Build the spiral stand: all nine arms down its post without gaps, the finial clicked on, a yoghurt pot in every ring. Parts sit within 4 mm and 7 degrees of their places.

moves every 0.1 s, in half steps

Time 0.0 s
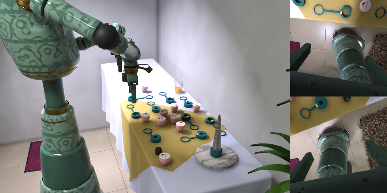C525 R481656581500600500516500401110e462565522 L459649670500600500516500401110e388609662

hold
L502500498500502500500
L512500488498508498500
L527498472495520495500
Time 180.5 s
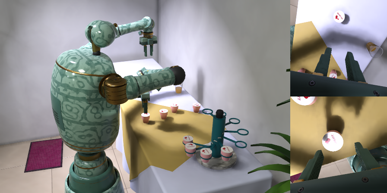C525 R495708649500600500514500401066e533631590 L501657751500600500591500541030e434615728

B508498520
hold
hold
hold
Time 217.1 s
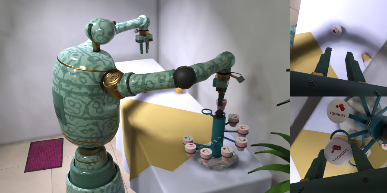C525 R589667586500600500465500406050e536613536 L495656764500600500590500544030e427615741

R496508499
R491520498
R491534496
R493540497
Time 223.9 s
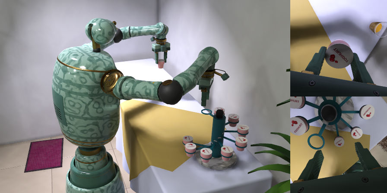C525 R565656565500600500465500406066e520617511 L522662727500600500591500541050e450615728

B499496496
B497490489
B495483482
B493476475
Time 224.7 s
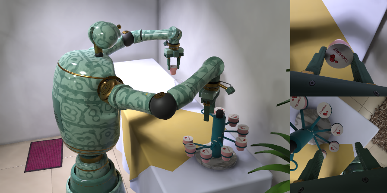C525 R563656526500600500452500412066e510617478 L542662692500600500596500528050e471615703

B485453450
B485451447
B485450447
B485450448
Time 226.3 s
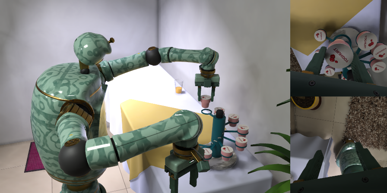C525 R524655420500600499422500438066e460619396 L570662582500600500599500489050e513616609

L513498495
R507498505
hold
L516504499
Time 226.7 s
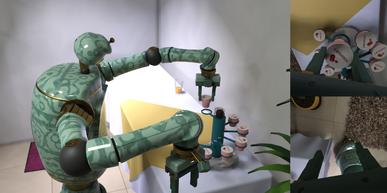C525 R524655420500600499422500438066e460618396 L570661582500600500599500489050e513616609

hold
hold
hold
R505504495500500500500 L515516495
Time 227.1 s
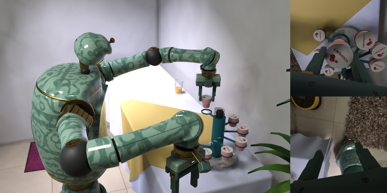C525 R524655420500600499422500438066e460619396 L570661582500600500599500489050e513616609

L517532493
L515542493
L513546495
R511502502 L514546497
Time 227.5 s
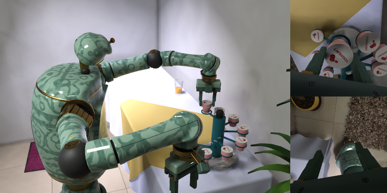C525 R524655419501600498422500438066e459619396 L571669580500600500599500489050e514620609

L512540500
L512530498
L512520498
hold
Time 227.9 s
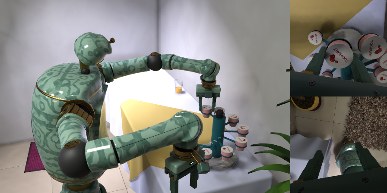C525 R524655419501600498422500438066e459619396 L571675580500600500599500489050e514623610

hold
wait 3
L514506497
L516508497
L516508497
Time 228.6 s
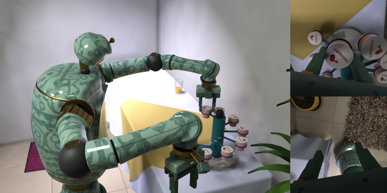C525 R524655419501600498422500438066e459619396 L571675580500600500599500489050e514623609

L516508497
hold
hold
L514508497500500500516
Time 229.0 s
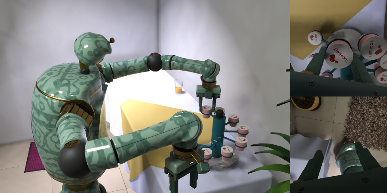C525 R524655419501600498422500438066e459619396 L571675581500600500599500489052e515623609

hold
hold
hold
L512500500
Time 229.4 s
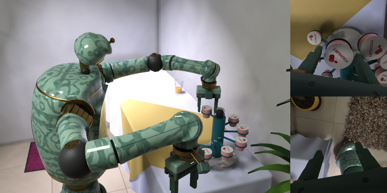C525 R524655419501600498422500438066e459619396 L571676580500600500599500488066e515624609

L514496497
L514488497
L512478498
L508468499
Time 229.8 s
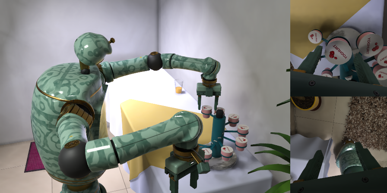C525 R524655419501600498422500438066e459619396 L571672580500600500599500489066e515622609

L500462500
L480460504
L451462507
L423462511
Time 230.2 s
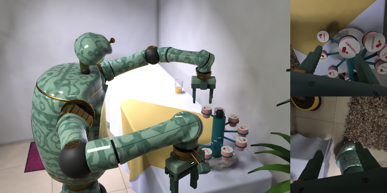C525 R524656419501600499422500438066e459619396 L563663582501600500599499489066e512616615

Re494486501 L408464511e417448640
L412470509e412444625
L436480504e419452601
L464490503e433472584
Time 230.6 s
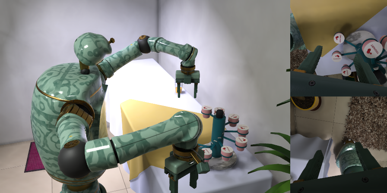C525 R524655419501600499422500438066e459619396 L546657584501600500599499489066e502604627

L488496502e446488571
hold
hold
hold
hold
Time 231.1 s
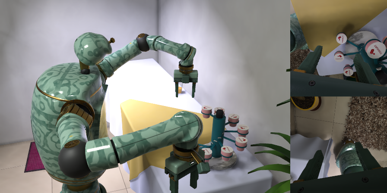C525 R524655419501600498422500438066e459619396 L544657584500600500599500489066e501602628

hold
L508500500
L511500502
hold
hold
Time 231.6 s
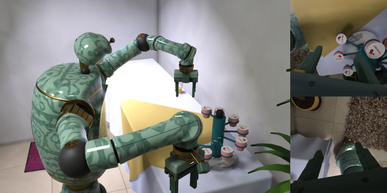C525 R524655419501600498422500438066e459619396 L544657584500600500599500489066e501602628

hold
hold
hold
hold
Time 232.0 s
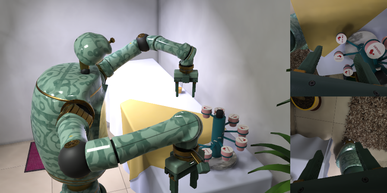C525 R524655419501600498422500438066e459619396 L544657584500600500599500489066e501602628

hold
hold
hold
hold
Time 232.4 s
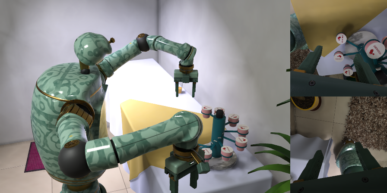C525 R524655419501600498422500438066e459619396 L544657584500600500599500489066e501602628

done
